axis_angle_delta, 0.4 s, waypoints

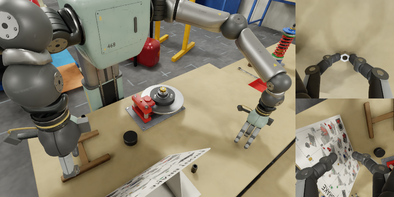R 413 -358 311, 0 0 -100, -91 42 0, 28, tips 0 -24 144, 23 103 129, 0 22 146, -23 102 129. L 637 352 18, -2 1 -100, -8 100 1, 14, tips 0 17 145, 23 -102 129, 0 -14 147, -23 -102 129. Base. Camera 686 -373 707, -54 50 -67, 67 74 1

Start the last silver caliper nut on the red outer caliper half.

right position: 0.0 0.1 0.0; gripper: 2.8; thumb: 0.0 -0.1 0.0; middle: 0.0 0.0 0.0; ring: 0.0 0.1 0.0
left position: 0.0 0.0 0.4; gripper: 0.0; thumb: 0.0 -1.3 -0.6; index: 0.0 1.0 0.8; middle: 0.0 1.9 -0.9; ring: 0.0 1.0 0.8
base: 0.0 0.0 0.0
